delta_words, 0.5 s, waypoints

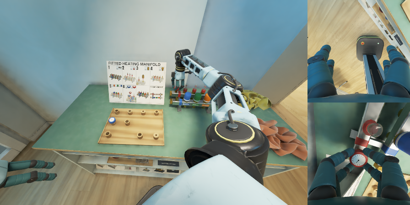R 167 435 613, 0 100 0, 23 0 -97, 16, tips 19 -16 130, 19 16 129, -19 16 130, -19 -17 130. L -347 345 33, 0 100 0, 75 0 66, 112, tips 19 66 131, 19 -66 131, -19 -66 131, -19 66 131. Base. Head -41 44. Camera 552, 0 69 72, 100 0 0

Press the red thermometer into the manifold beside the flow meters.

R down 16 tipaway 0 close 15t499520490i502467479m502466479r502535477 B500500500
